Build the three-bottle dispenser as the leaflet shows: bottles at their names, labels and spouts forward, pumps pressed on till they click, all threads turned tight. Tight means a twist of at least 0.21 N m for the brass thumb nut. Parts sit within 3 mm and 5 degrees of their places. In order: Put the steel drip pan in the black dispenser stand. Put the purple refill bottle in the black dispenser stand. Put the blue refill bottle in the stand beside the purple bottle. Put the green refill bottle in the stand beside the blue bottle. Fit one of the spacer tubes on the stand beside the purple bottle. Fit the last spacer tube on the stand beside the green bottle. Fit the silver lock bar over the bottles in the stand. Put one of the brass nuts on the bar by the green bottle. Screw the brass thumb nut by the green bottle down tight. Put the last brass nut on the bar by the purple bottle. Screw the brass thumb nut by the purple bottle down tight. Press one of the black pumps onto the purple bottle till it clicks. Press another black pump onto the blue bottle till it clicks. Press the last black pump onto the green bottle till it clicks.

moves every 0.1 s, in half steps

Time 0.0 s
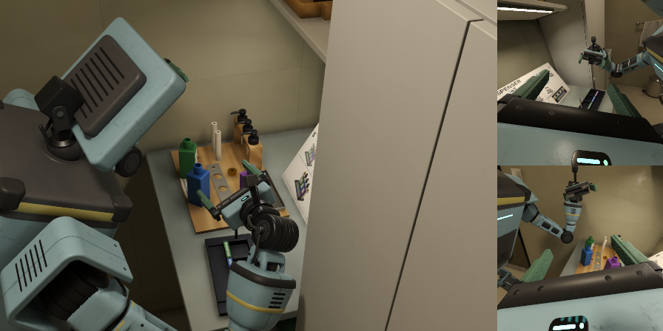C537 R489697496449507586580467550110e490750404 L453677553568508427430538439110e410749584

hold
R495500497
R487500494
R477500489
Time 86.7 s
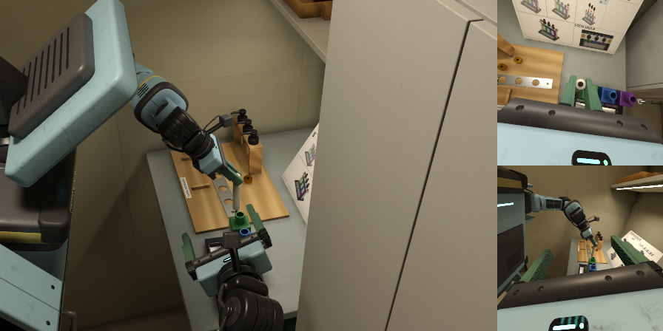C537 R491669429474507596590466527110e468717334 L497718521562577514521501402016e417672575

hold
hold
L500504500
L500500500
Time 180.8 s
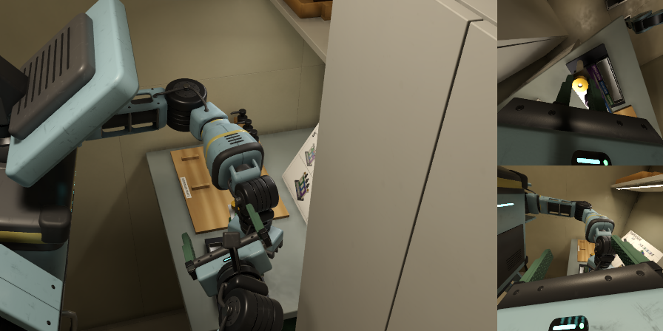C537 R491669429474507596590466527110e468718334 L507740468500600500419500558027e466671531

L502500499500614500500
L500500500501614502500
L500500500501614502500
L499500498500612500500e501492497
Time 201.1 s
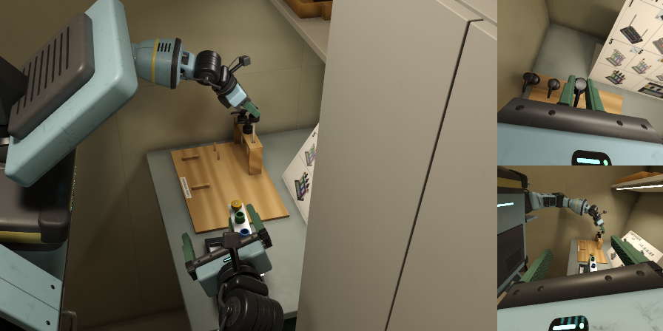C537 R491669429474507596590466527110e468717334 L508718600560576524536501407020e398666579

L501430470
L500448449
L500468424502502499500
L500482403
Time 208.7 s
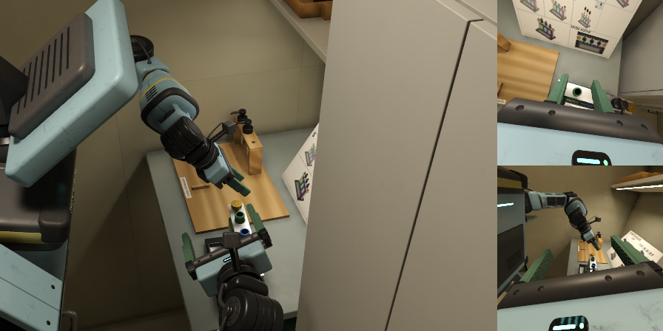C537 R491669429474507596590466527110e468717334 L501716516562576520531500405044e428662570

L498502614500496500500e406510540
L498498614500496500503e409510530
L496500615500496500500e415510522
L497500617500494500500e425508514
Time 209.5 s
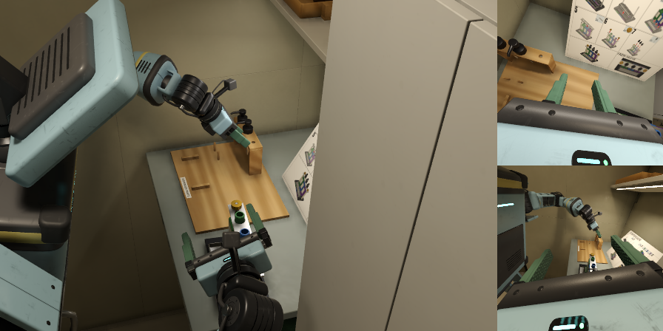C537 R491668429474507596590466526110e468717334 L499716567560576524537500407047e394666579

L497528613501496502500
L499526612502496499500
L497526613501494497500
L497526611500494500500
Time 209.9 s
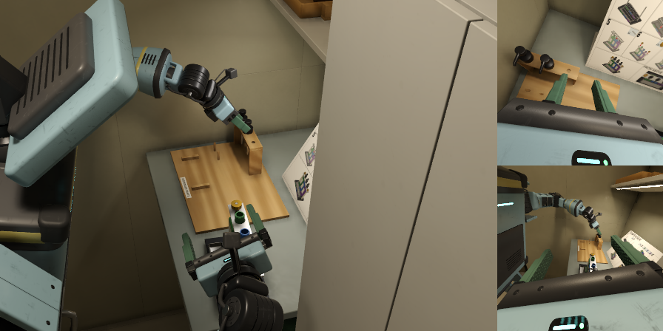C537 R491669429474507596590466527110e468717334 L499723592559576527540501408047e390667579

L497524598500496500500
L497520581
L499516559500498500500
L500510538
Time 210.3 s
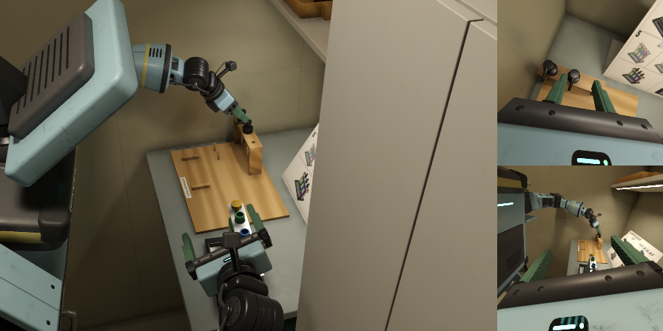C537 R491669429474507596590466527110e468717334 L498727610558577527542501409047e393668579

L499504517
hold
L500500500
hold
L502502499500498500489
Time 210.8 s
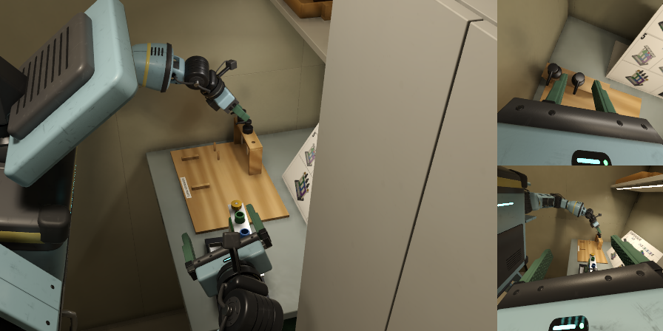C537 R491669429474507596590466527110e468717334 L498728612558576528542501409047e393668579

L504510501
L507520502
L513530506500502500500e525498500
L520536508
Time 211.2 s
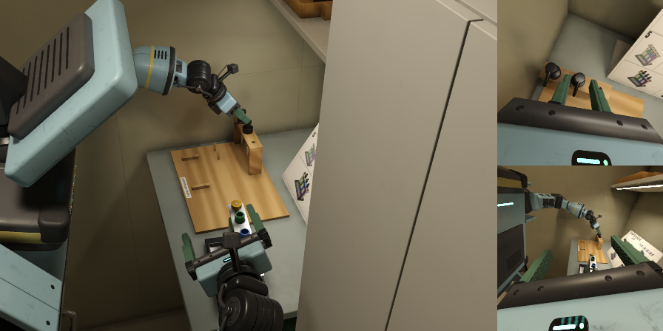C537 R491669429474507596590466527110e468717334 L499732613558577528542501409036e396668579

L519532506
L512526504
L508516506
L505510503
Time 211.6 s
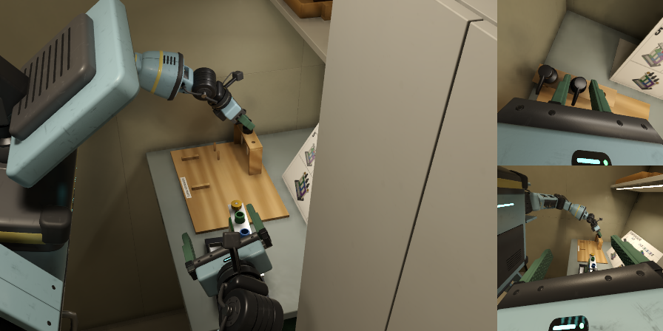C537 R491669429474507596590466527110e468718334 L503738614558576528542501409036e401669578

L503504501
hold
hold
L500500500502500499464
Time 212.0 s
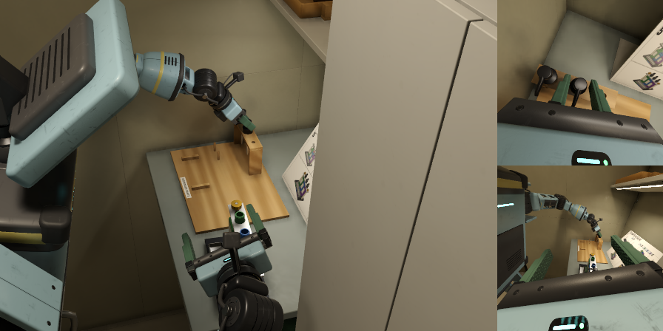C537 R491669429474507596590466527110e468718334 L503738615558576528542501409036e402670578

hold
hold
hold
hold
hold
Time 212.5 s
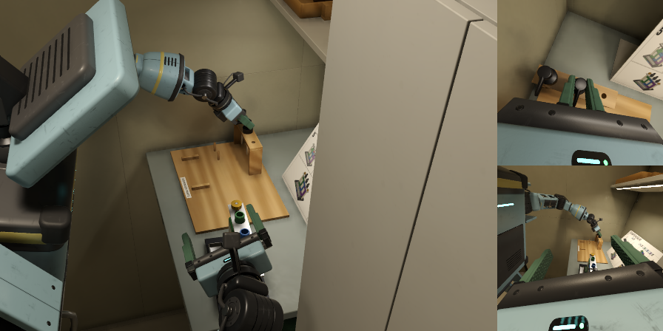C537 R491669429474507596590466527110e468718334 L503738615559576528542501409020e402670578

L500492500
L500478500
L500458500
L500444500
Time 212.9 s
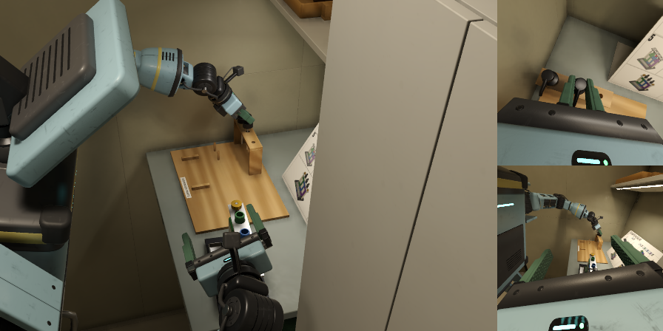C537 R491669429474507596590466527110e468718334 L503732615558576528542501409020e400669579

L500430500
L500420500
L499416496
L501418489
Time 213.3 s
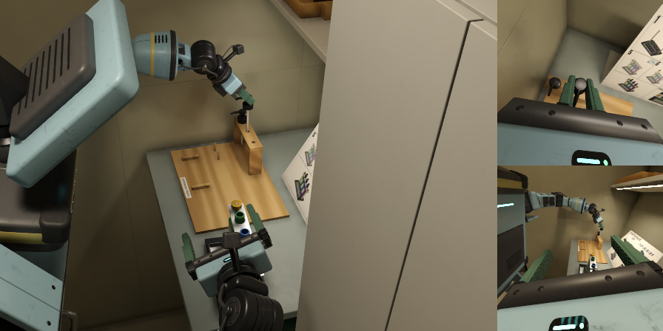C537 R491669429474507596590466527110e468718334 L503716614558576528542501409020e397666579

L501430472
L501448451500502500500
L501468426
L500482405500502500500
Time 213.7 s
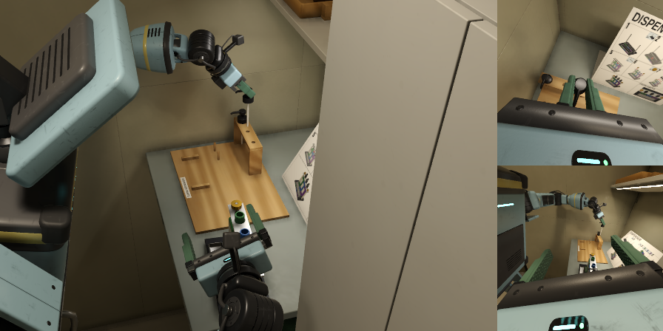C537 R491669429474507596590466527110e468718334 L503704601559576528541501409020e395664579

L500494392
L500500386498502501500e506490500
L502502386498504501500
L502500386
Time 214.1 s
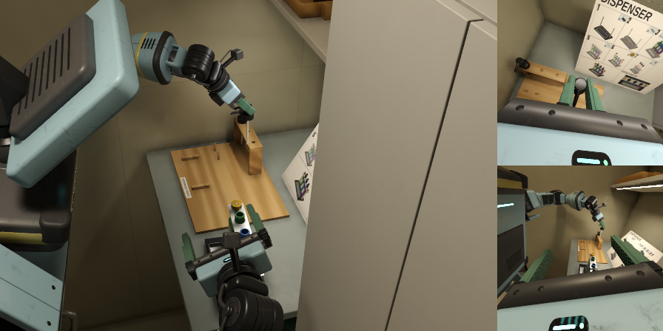C537 R491669429474507596590466527110e468718334 L503703576559576526540501408020e395663579

L500502386
L500500386500502500500
L500502386
L500502386498504501500e559482487
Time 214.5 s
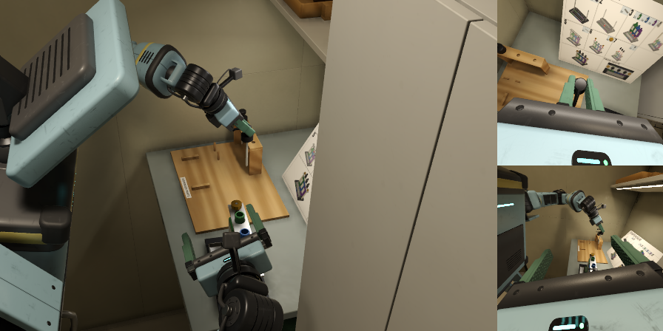C537 R491669429474507596590466527110e468718334 L503704551560576526539501408020e404661578

L502500386e565478485
L501500388500502500500e577478477
L500504386501502502500e584484472
L500500386e589482462
